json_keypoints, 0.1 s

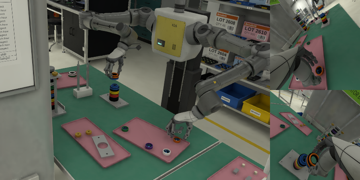R 502 -56 160, -1 -1 -100, 100 -1 -1, 46, tips 13 19 134, 26 81 135, 7 83 135, -11 46 60. L 541 446 40, 0 0 -100, -50 87 0, 44, tips 14 -20 134, 26 -81 135, 7 -80 135, -11 -44 71. Base. Camera 1483 1000 755, -67 -61 -43, -70 71 9
{"right": {"points": [502.8, -55.1, 280.2, 468.8, -55.9, 160.4, 535.1, -56.8, 160.0], "thumb": [13.5, 19.5, 134.2], "index": [26.3, 81.2, 135.4], "middle": [6.8, 82.8, 135.0], "ring": [-11.0, 46.2, 60.0]}, "left": {"points": [541.0, 446.1, 160.0, 524.8, 473.5, 40.0, 556.8, 418.1, 40.1], "thumb": [13.6, -20.4, 134.3], "index": [26.2, -80.7, 135.3], "middle": [6.6, -80.3, 135.3], "ring": [-10.7, -43.6, 71.0]}, "base": [0.0, 0.0, 0.000]}

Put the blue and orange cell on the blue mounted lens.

{"right": {"points": [510.9, -37.0, 269.0, 484.7, -37.7, 149.1, 536.4, -36.1, 148.9], "thumb": [13.4, 34.4, 131.3], "index": [25.4, 74.3, 134.4], "middle": [6.6, 75.1, 133.3], "ring": [-11.0, 46.1, 60.3]}, "left": {"points": [540.7, 445.8, 159.4, 524.5, 473.2, 39.4, 556.4, 417.8, 39.5], "thumb": [13.9, -20.4, 134.3], "middle": [6.6, -80.3, 134.7], "ring": [-10.7, -43.9, 70.2]}, "base": [0.1, 0.1, 0.000]}
